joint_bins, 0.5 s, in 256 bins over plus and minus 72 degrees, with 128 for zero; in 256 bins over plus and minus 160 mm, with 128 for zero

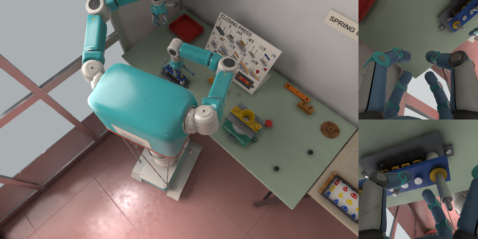R joints 80 16 -73 92 78 -89 -97, 380 35 105, -1 1 -100, -99 -14 0, 25, tips 0 -21 122, 96 0 109, 0 17 123, -95 0 110. L joints 97 50 -72 81 -78 98 -57, 521 194 304, 0 0 -100, -34 -94 0, 32, tips 0 23 123, 23 0 123, 0 -22 123, -23 0 123. Torso joints 416. Base. Camera -307 -391 1258, 33 22 -92, 44 -90 -6

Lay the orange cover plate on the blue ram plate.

129 129 130 129 129 126 128 48 128 127 129 129 128 127 128 133 130 127 128 127 128 128 128 128 128 128 128 63 128 128 128 128 128 128 128 128 128 128 128 128 128 128 128 128
